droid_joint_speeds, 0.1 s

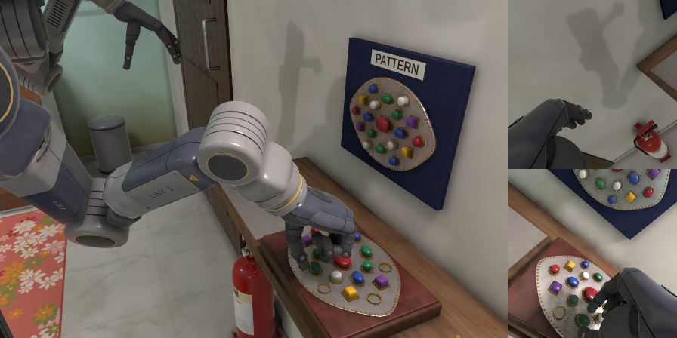R joints -51 35 77 119 -15 -93 -39, 451 -247 54, 0 -1 -100, 100 -1 0, 9, tips 15 29 125, 15 64 125, 6 43 74, -10 40 66, -22 40 59. L joints -89 -66 137 129 80 -107 21, 334 341 232, 0 0 -100, -100 0 0, 96, tips 15 12 123, 21 -106 124, 4 -106 125, -13 -107 122, -28 -104 102. Torso joints 569. Base. Camera 227 -611 424, 31 83 -47, 93 -37 -4

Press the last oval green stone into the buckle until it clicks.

[0.18, 0.12, -0.23, 0.00, -0.30, -0.36, -0.04, 0.90, 0.000, 0.000, 0.000, 0.000, 0.000, 0.000, 0.000, 0.000, 0.000, 0.000, 0.000, 0.000, 0.000, 0.000, 0.000, 0.00, 0.00, 0.00, 0.00, 0.00, 0.00, 0.00, 0.00, 0.000, 0.000, 0.000, 0.000, 0.000, 0.000, 0.000, 0.000, 0.000, 0.000, 0.000, 0.000, 0.000, 0.000, 0.000, 0.000, 0.000, 0.000, 0.00]
